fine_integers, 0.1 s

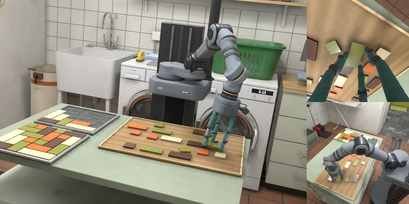R 509 317 36, 2 -16 -99, 31 94 -15, 59. Camera 1891 456 573, -92 -27 -27, -31 95 9
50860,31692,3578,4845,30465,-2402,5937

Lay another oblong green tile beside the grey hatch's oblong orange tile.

50873,31671,3556,4849,30462,-2394,4954
